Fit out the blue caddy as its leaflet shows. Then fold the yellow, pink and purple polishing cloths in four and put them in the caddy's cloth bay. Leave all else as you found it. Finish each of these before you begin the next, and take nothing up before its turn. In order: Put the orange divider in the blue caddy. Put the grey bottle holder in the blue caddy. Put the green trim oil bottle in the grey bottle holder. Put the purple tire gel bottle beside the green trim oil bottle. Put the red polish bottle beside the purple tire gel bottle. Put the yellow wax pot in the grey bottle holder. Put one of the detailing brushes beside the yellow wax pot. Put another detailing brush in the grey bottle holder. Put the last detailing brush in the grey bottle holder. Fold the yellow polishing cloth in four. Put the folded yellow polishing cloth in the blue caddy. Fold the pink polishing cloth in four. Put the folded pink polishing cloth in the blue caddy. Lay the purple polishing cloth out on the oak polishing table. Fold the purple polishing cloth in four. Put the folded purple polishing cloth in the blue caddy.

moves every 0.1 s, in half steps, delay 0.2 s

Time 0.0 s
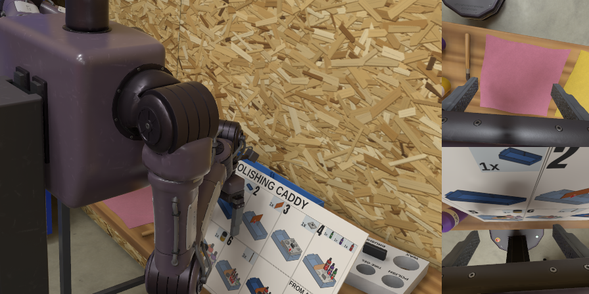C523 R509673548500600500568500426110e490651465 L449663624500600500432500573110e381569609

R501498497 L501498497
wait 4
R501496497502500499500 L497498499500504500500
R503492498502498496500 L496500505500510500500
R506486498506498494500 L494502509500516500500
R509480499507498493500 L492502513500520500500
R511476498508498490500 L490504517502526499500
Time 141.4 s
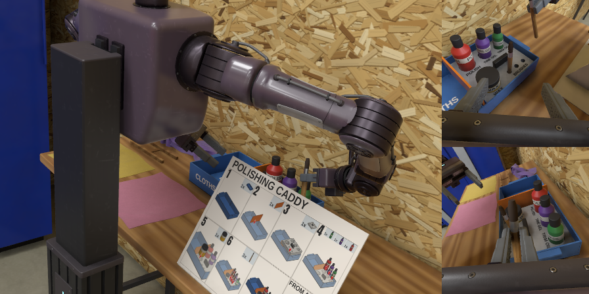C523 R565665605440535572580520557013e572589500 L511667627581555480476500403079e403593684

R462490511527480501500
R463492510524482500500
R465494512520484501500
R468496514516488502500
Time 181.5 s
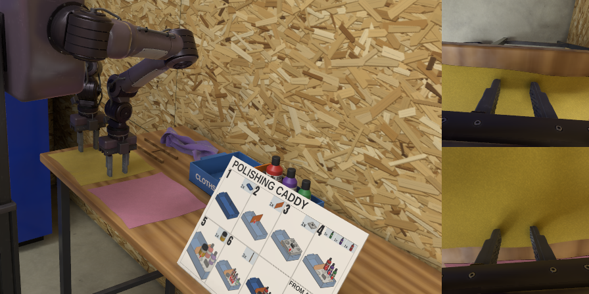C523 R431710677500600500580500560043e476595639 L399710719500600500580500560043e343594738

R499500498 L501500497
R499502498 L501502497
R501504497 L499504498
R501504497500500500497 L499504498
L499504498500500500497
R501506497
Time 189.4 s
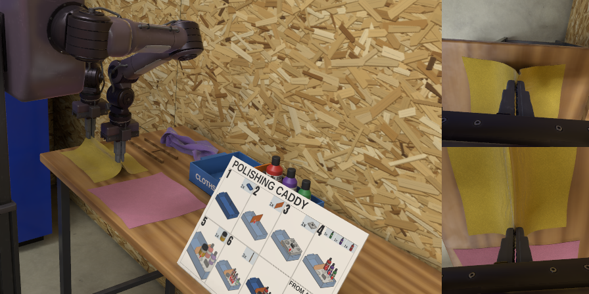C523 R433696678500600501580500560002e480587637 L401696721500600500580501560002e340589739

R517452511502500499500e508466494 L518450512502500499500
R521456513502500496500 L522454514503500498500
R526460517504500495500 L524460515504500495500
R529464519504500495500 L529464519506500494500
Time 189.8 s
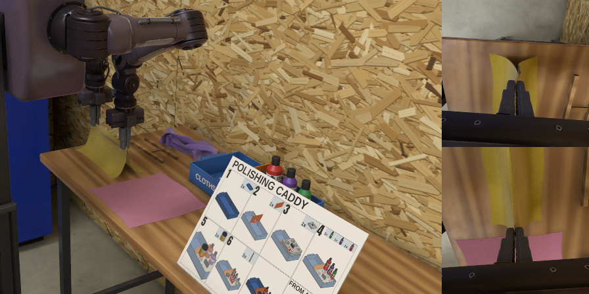C523 R437686681501600502580498560002e482579636 L405685724501600501580499560002e340585739

R534466523504500492500 L533466524507500493500
R538470525508500490500 L537470526508500490500
R537472526509500489500 L538472528508500490500
R533476521508500490500 L533476524506500491500
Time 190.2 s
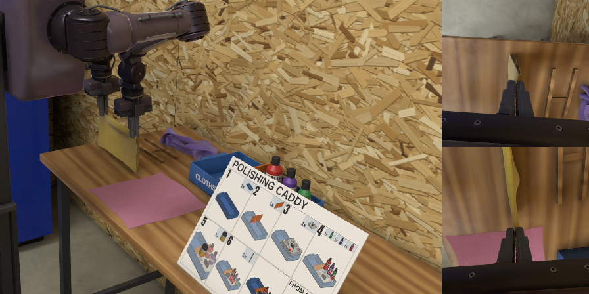C523 R444679686506600505579492560002e483575635 L411679729505600505580493560002e341583739

R528480517506500491500 L529480519506500491500
R521486513504500495500 L521484513506500494500
R516488509502500496500 L513488508505500497500
L507494503
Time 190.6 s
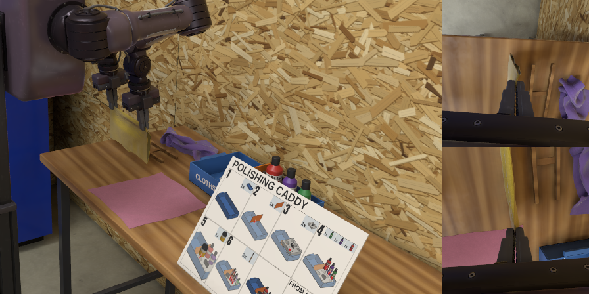C523 R451674692513599510579484560002e483571634 L419674734512599509579485560002e342581740

hold
L501498497
hold
hold
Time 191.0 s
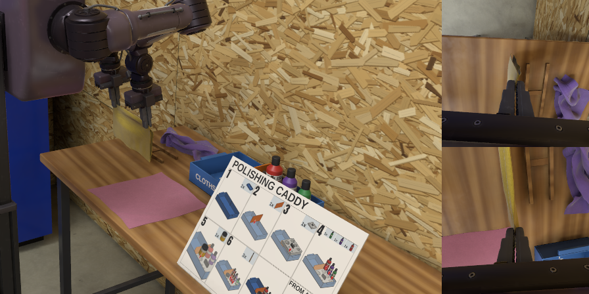C523 R452674693514598511579483559002e483570634 L420673735513599510579483559002e342581740

hold
R501500497502500499500
R502500496e497496502
Le504494502
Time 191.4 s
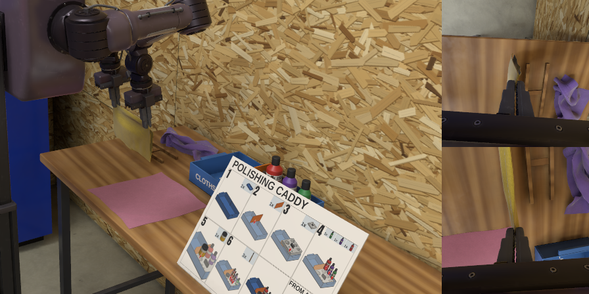C523 R452674693514598511578482559002e483570634 L420673735513599510579483559002e342581740

hold
hold
hold
hold
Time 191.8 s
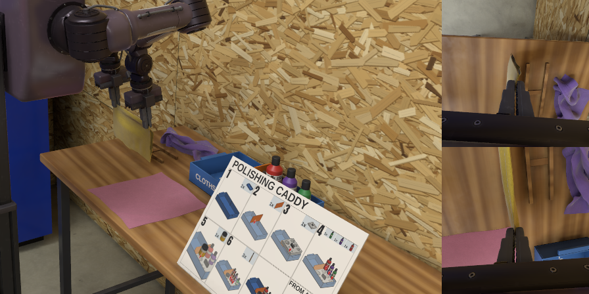C523 R452674692514598511578482559002e483569634 L420673735513599510579483559002e342580740

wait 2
R501502497 L501502497502500499500
R503508501 L502508499
R506512501502500499500 L504512502502500499500
R507516503 L507516503502498496500
R506522501502500496500 L506522501504498495500
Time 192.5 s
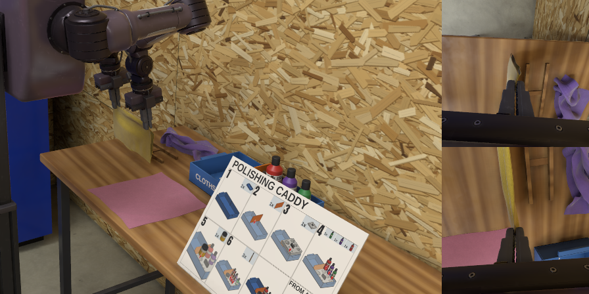C523 R453676693514598512578482559002e483571635 L420675736514598511579482559002e343581740

R503524501503500493500 L503524501504500495500
R499524498504500492500 L501524497506500494500
R494522494507500493500 L497524495506500491500
R491522489507500493500 L493522490506500491500
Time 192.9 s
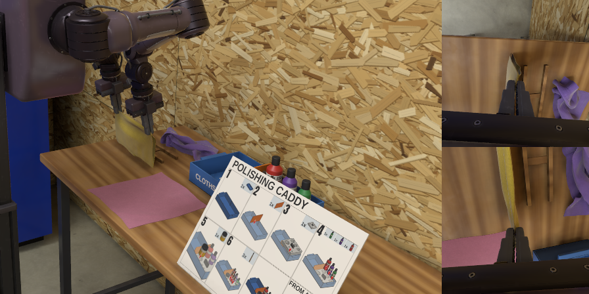C523 R454681694518597513578478559002e481574636 L421681736517598514577478559002e342584740

R488522486506500491500 L488520486506500491500
R486520486508500490500 L486520486508500490500
R483520485508500490500 L483520485508500490500
R482520483506500491500 L483518485506500491500
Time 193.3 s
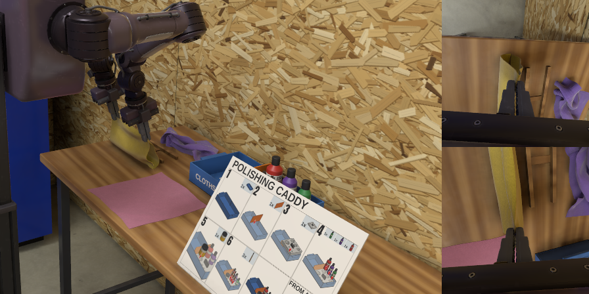C523 R451686692524595518576469557002e479577638 L419686734524595518576470558002e337586739

R482518483506500494500 L482518483506500491500
R484518484506500494500e483510514 L482518483507500493500
R482518483506500494500 L482518483506500494500
R482518483506500494500 L482518483504502495500
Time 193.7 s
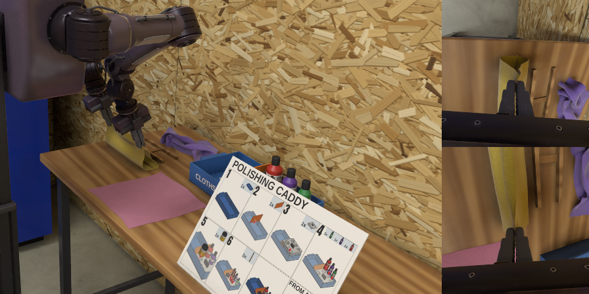C523 R448690689529593522574463556002e477580640 L415690732529593522574463557002e332588737

R482518483506500494500 L483518485504500492500
R482518483506500494500e486530507 L482518483504500492500
R482518483503500493500e493544500 L482518483506500494500e488502496
R482518483503500493500 L481518482506500494500
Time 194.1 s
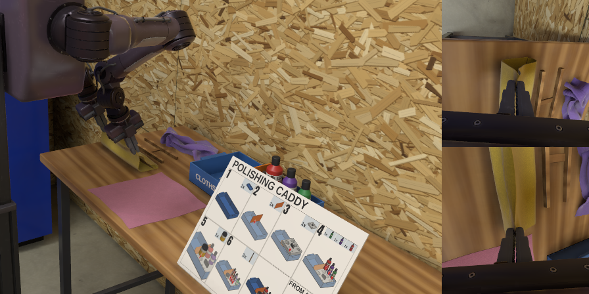C523 R443694686533591526572458555002e473583643 L411694729534591526572458555002e328590736

R482518483506500494500 L483516482506500494500
R481516482506500494500e487536502 L481516482504500495500
R481516482504500495500e492542496 L479516483504500495500
R481516482504500495500e492534498 L479516483504502495500
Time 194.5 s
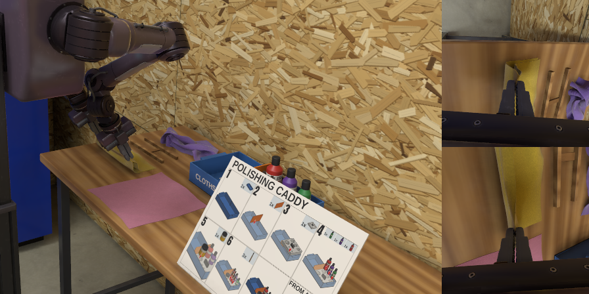C523 R439699683538588529570452553002e469594644 L407699725538588529570452554002e324591734

R479514483 L479514480502500496500e486514490
R478514481502500496500 L479514480502500496500
R478514481502500496500 L478514481502500496500
R479514480503500498500 L478512481504500495500
